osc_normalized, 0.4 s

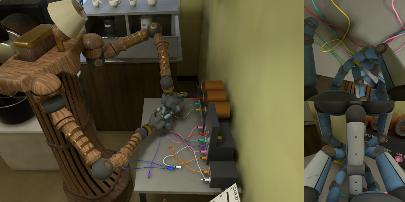R 609 223 131, 43 90 -5, 63 -34 -70, 26, tips 0 -22 179, 22 0 179, 0 24 180, -20 0 179. L 623 253 135, 9 19 -98, 91 -41 0, 6, tips 0 12 162, 116 0 177, 0 -13 162, -127 0 173. Base. Camera 950 -1029 1328, -27 72 -64, 95 31 -5

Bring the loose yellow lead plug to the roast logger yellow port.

[0.008, 0.008, 0.005, 0.000, 0.000, 0.000, 0.90, 0.000, 0.022, -0.005, -0.045, 0.000, -0.005, 0.000, -0.037, -0.005, 0.042, 0.000, -0.005, 0.000, 0.000, 0.000, 0.000, 0.000, 0.000, 1.00, 0.000, 0.000, 0.000, 0.000, 0.000, 0.000, 0.000, 0.000, 0.000, 0.000, 0.000, 0.000, 0.000, 0.000, 0.000]
